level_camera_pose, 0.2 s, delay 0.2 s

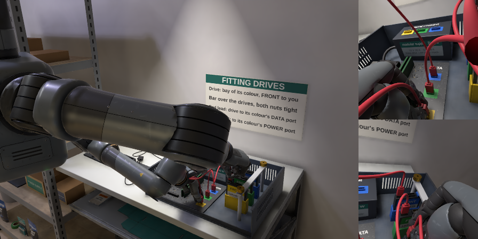R 155 499 849, -8 94 33, 96 -2 29, 0, tips 14 40 122, 24 55 126, 6 46 121, -13 42 57. L 50 594 859, 36 93 1, -1 1 -100, 0, tips 16 -39 123, 24 -55 126, 6 -43 121, -14 -42 56. Base. Camera 636, -1 34 94, 100 3 0
R539625462492594533596498529000t500500500i500500500m500500500r500500500 L512649465536593501499501400000t500500500i500500500m500500500r500500500 B500500500

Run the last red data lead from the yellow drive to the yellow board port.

R539627462491594533596498529000t508539476i498470485m500488492 L512651465536593501499501400000t507460477i498529486m500512492
